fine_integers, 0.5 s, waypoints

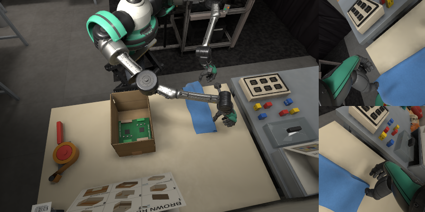R 654 -109 876, -18 -19 -96, 69 67 -27, 41, tips 15 19 125, 21 75 125, 4 75 126, -12 75 121, -28 77 110. L 460 92 865, -19 -18 -97, -69 -67 26, 41, tips 15 -19 124, 21 -75 125, 4 -75 125, -13 -75 122, -27 -77 110. Base. Camera 636 -630 1711, -30 42 -86, 81 58 0
65361,-10861,87638,-11805,-27819,3840,4100,1478,1880,12457,2113,7473,12520,398,7487,12561,-1227,7521,12123,-2770,7729,10957,46031,9165,86458,26682,-11286,-1527,4083,1492,-1902,12435,2088,-7471,12528,407,-7498,12517,-1289,-7544,12152,-2725,-7742,10954,0,0,0

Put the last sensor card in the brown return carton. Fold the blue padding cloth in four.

65363,-11288,91136,-12690,-27922,2386,4451,1478,1680,12457,2113,7673,12520,400,7598,12559,-1227,7721,12123,-2771,7859,10956,46352,9405,87812,27278,-12346,-1022,4450,1497,-1781,12436,2087,-7671,12528,408,-7619,12515,-1288,-7663,12152,-2727,-7867,10954,6,1,1
